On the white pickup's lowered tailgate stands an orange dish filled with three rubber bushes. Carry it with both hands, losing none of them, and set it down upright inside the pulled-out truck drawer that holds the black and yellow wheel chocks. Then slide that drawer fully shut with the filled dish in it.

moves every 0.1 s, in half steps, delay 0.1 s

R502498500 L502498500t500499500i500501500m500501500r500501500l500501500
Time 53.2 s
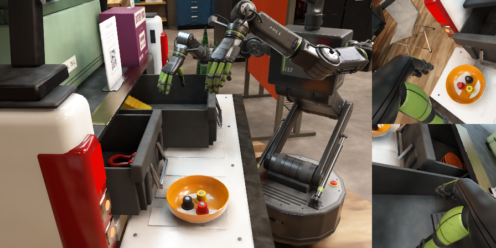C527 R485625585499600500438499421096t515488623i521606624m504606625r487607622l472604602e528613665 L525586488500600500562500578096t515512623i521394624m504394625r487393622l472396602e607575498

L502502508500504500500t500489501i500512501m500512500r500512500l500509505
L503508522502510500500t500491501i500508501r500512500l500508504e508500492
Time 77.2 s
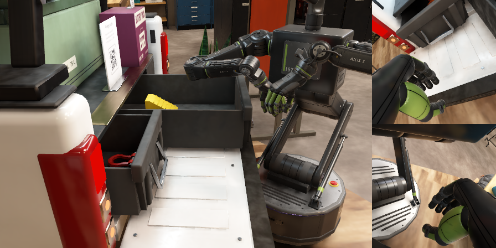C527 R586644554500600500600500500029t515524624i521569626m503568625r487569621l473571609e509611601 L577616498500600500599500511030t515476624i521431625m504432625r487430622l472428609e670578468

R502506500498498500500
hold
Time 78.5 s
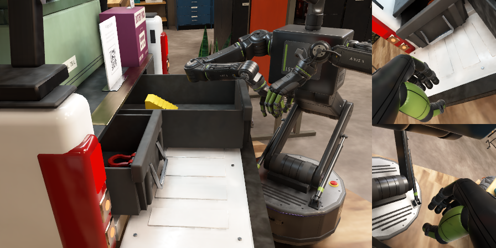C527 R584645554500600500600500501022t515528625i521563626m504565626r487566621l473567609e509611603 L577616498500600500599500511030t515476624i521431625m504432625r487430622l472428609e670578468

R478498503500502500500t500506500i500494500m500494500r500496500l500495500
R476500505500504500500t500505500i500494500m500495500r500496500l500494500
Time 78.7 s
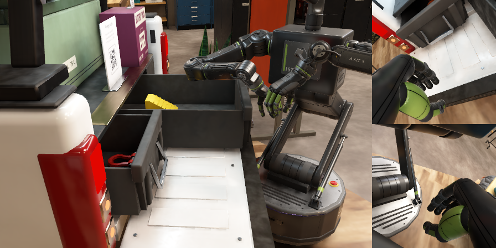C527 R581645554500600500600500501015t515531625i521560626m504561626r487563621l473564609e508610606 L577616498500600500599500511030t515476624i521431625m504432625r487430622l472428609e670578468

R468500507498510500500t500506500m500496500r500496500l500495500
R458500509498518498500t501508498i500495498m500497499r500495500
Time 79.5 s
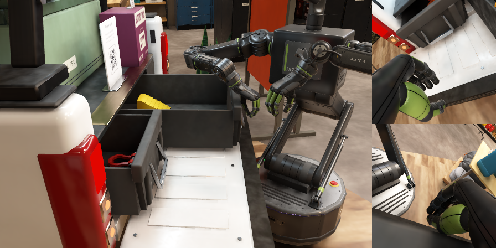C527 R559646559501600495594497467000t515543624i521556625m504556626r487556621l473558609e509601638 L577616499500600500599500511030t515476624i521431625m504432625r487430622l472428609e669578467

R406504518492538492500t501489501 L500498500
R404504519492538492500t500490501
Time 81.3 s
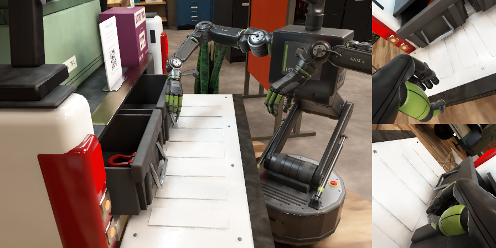C527 R482648574489596473507473404000t515545622i521554624m504553624r487557621l476564609e523581666 L577616498500600500599500511030t515476624i521431625m504432625r487430622l472428609e670578468

R409502522490544496500i500501501m500503501l496495501
R411502522490544496500r500499500l495495501
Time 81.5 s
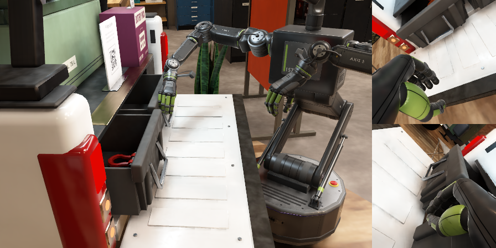C527 R474648575485595471494470405000t515541623i521555625m504555625r487557621l476563609e522582666 L577616498500600500599500511030t515476624i521431625m504432625r487430622l472428609e670578468

R417502522490540496500l495494500
R424502518490536496500l494495500
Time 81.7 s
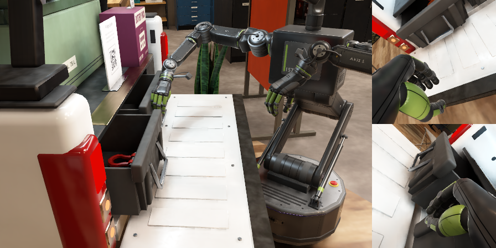C527 R466649577481594471481467408003t515538624i521556625m504556625r487556621l477560610e522582665 L577616499500600500599500511030t515476624i521431625m504432625r487430622l472428609e670578468

R436500512492526496500l493496500
R448500509496516496500
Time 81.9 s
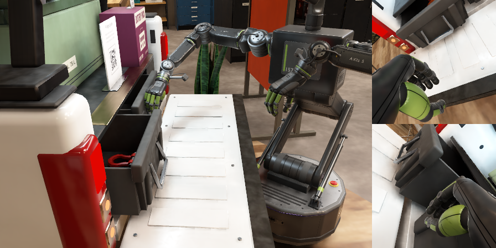C527 R459649579478593470471465411003t515538625i521556625m504556625r487556621l477556609e521583664 L577616499500600500599500511030t515476624i521431625m504432625r487430622l472428609e670578468

R462498507l493499500
R474498507498506498500
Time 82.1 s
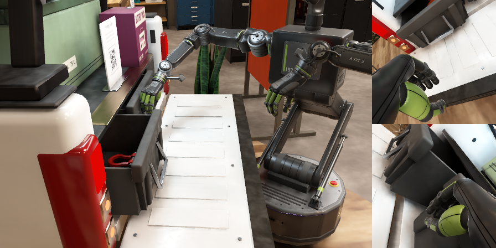C527 R455649579477593470468464412003t515538625i521556625m504556625r487556621l476555609e520584663 L577616499500600500599500511030t515476624i521431625m504432625r487430622l472428609e670578468

R482500504l492501500
Rl491502500 L498500500
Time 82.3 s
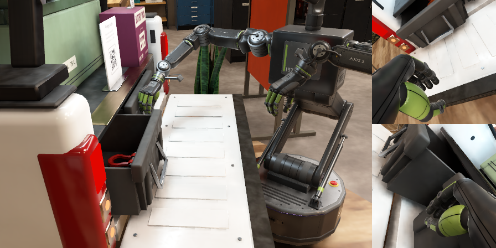C527 R454649579476593470468464413003t515538625i521556625m504556625r487556621l479554608e520585663 L578616499500600500599500511030t515476624i521431625m504432625r487430622l472428609e670578468

R484498504l487502500
Rl488504501
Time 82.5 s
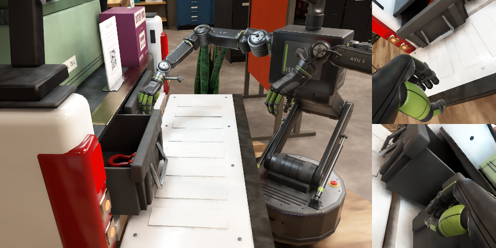C527 R454649579476592470468463413003t515538625i521556625m504556625r487556621l480553607e520585663 L578616499500600500599500511030t515476624i521431625m504432625r487430622l472428609e670579468

Rl484506502
R486498506t500494500i500506500m500506500r500506500l487513502 Lt500506500i500493500m500492500r500493499l500493500
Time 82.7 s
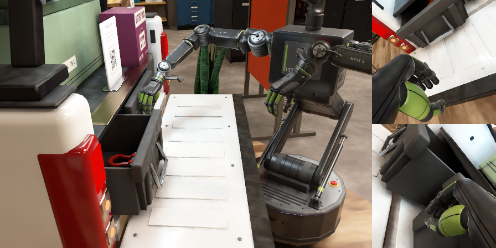C527 R454649579476592470468463413003t515538625i521556625m504556625r487556621l480553607e520585663 L578616499500600500599500511030t515476624i521431625m504432625r487430622l472428609e670579468

R506496506t500483500i500517500m500513500r500515500l489523501 Lt500518501i500481501m500483501r500487500l500482500
R530492507t500479500i500521500m500517500r500521500l492531499 Lm500483500r500486500l501485500
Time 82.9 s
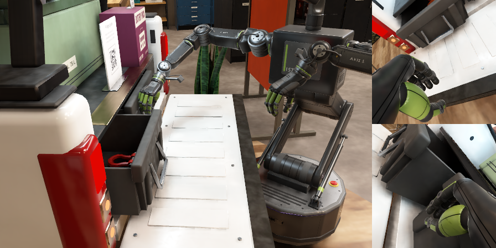C527 R455649580476592470467463413010t515534625i521559625m504559625r487560621l477559608e521584664 L577616499500600500599500511037t515479624i521427625m504427625r487426622l472424609e670579468

R562490504m500515500l494526497 Lt500512500m500488500r500488500
R586492502m500510500l499512499e529476531 Ll500497499
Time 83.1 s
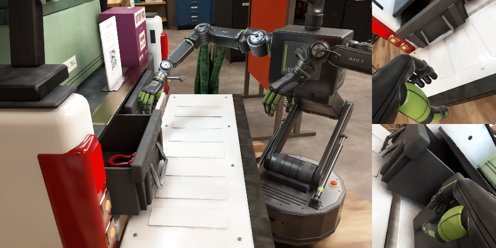C527 R458648581476592470466463413037t515520625i521574625m504571625r487574622l470581608e523580667 L577616499501600500599499511063t515492625i521414626m504415625r487416622l473412609e669579468

R588488502l502498501e533478533 L504498500500500502500
R582488502 L502498500
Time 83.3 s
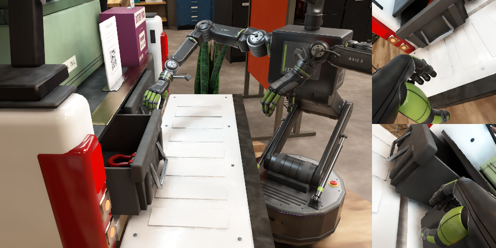C527 R468648581477593470466463413046t515516625i521578625m504577625r487578621l470588607e527578671 L577616499500600500599500511067t515494624i521413626m504412625r487412622l473410609e670578467

R566494504l502493501
R548494501
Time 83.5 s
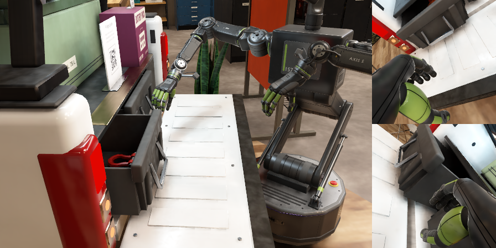C527 R476647581477593470466463413047t515515625i521578625m504578625r487578621l472583609e530574673 L577616499500600500599500511067t515494624i521413626m504412625r487412622l472409609e670578467

R526494499
L502500498
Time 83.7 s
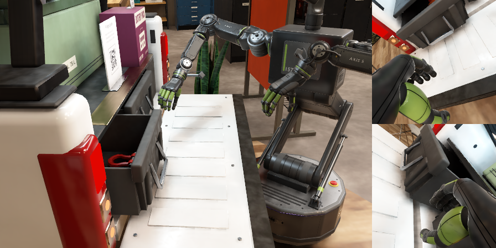C527 R481646581477593470466464413047t515515625i521578625m504578625r487578621l472580609e531572673 L577616499500600500599500511067t515494624i521413626m504412625r487412622l472409609e670578467

hold
hold
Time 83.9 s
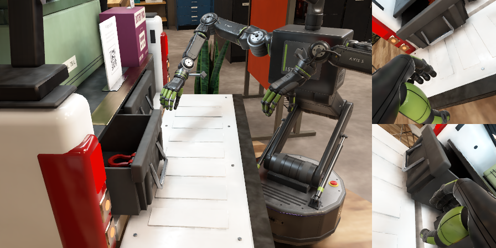C527 R481646581477593470466464413047t515515625i521578625m504578625r487578621l472580609e531572673 L577616499500600500599500511067t515494624i521413626m504412625r487412622l472409609e670579467

L502498500
hold
R500498498 L502498498
hold
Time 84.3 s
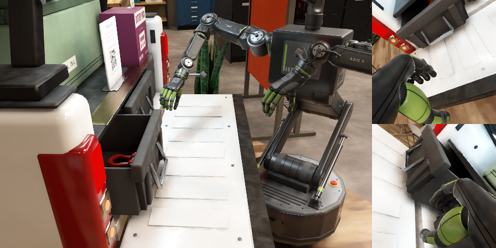C527 R481646581477593470466464413047t515515625i521578625m504578625r487578621l472580609e531572673 L577616499500600500599500511067t515494624i521413626m504412625r487412622l472409609e670579467

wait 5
R502498498
hold
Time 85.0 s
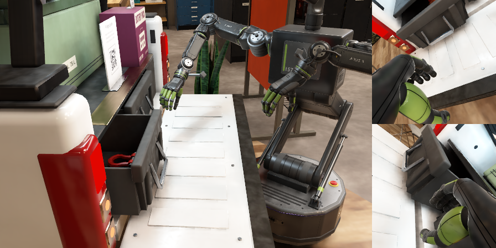C527 R481646581477593470466464413047t515515625i521578625m504578625r487578621l472580609e531572673 L577616499500600500599500511067t515494624i521413626m504412625r487412622l472409609e670579467

hold
hold
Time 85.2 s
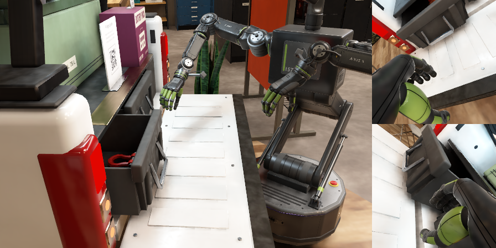C527 R481646581477593470466464413047t515515625i521578625m504578625r487578621l472580609e531572673 L577616499500600500599500511067t515494624i521413626m504412625r487412622l472409609e670579467

hold
hold
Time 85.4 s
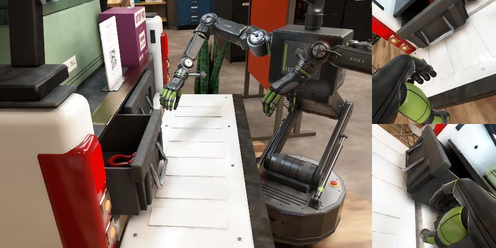C527 R481646581477593470466464413047t515515625i521578625m504578625r487578621l472580609e531572673 L577616499500600500599500511067t515494624i521413626m504412625r487412622l472409609e670579467

hold
hold
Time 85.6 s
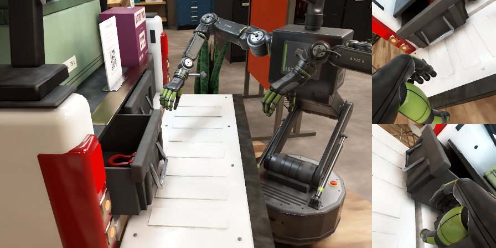C527 R481646581477593470466464413047t515515625i521578625m504578625r487578621l472580609e531572673 L577616499500600500599500511067t515494624i521413626m504412625r487412622l472409609e670579467

hold
hold
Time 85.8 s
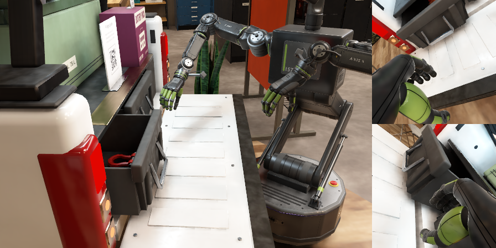C527 R481646581477593470466464413047t515515625i521578625m504578625r487578621l472580609e531572673 L577616499500600500599500511067t515494624i521413626m504412625r487412622l472409609e670579467

done
